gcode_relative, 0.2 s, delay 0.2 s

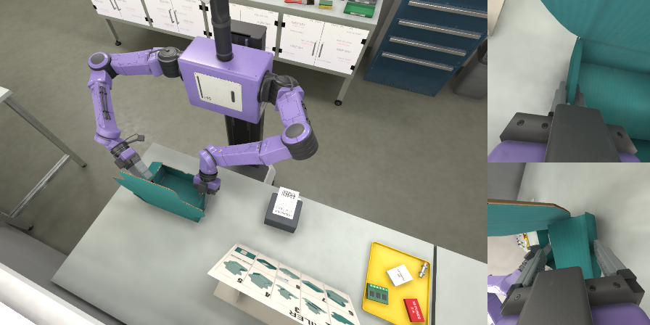R 517 -164 104, 31 73 -61, 2 -65 -76, 94. L 506 83 32, 56 1 -83, 2 -100 0, 13. Base. Camera 774 388 958, -47 -21 -86, -38 93 -2

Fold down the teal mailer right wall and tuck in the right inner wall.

T1 G91 G1 X-0.6 Y0.7 Z-0.4
T2 G91 G1 X0.0 Y0.0 Z0.0 A0.0 B0.0 C0.0 S3.6
